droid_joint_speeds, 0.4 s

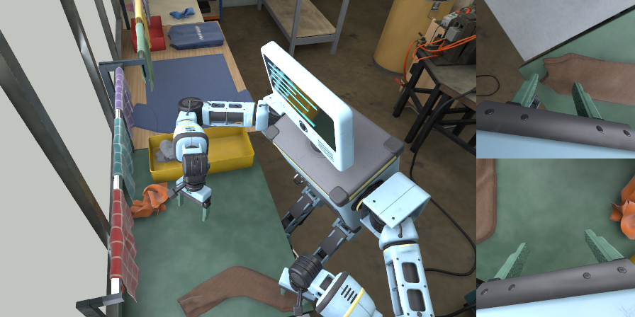R joints 118 43 -79 113 -95 92 -133, 501 -166 142, 17 7 -98, 38 -92 0, 97. L joints 100 59 -79 136 -102 93 -73, 360 231 36, 0 0 -100, 51 -86 0, 60. Torso joints 367. Base. Camera 714 411 1086, -38 -55 -75, -83 55 2

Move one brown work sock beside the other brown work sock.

[0.00, 0.12, 0.02, 0.10, 0.03, 0.01, -0.06, 0.09, -0.03, 0.00, -0.01, 0.00, -0.03, -0.01, 0.13, 0.46, 0.000, 0.000, 0.000, 0.000]
